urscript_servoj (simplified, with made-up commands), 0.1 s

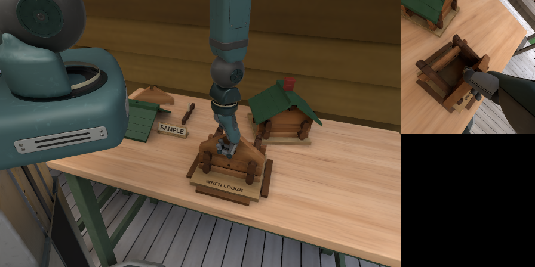R joints -9 45 131 3 47, 364 82 942, -47 37 -80, 63 -50 -60, 0, tips 58 86 74, 22 57 86, 5 58 90. Torso joints 834. Base. Camera 132 -428 1375, 30 76 -57, 93 -35 2
servoj([-0.1505, 0.7928, 2.2947, 0.0527, 0.8211])
rq_move(255)
set_thumb([0.058, 0.086, 0.074])
set_index([0.022, 0.057, 0.086])
set_middle([0.005, 0.058, 0.090])
set_torso([0.834])
set_base([0.000, 0.000, 0.0000])

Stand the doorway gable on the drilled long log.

servoj([-0.1419, 0.7946, 2.3046, 0.0411, 0.8213])
set_thumb([0.042, 0.088, 0.070])
set_base([0.000, 0.000, 0.0001])
